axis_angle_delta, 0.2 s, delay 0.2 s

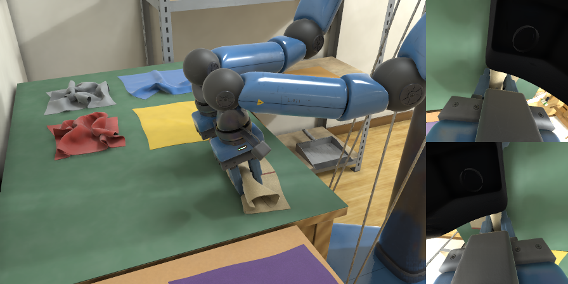R 502 -54 825, -25 0 -97, 97 -2 -25, 20. L 506 68 822, -24 1 -97, -97 4 24, 32. Base. Camera 808 668 1312, -30 -81 -50, -93 36 -2

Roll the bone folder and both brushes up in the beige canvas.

right position: 0.0 0.0 0.0; rotation: 0.00 0.00 -1.00 0.6; gripper: 1.2
left position: -0.1 0.0 -0.1; gripper: 2.2
base: 0.0 0.0 0.0
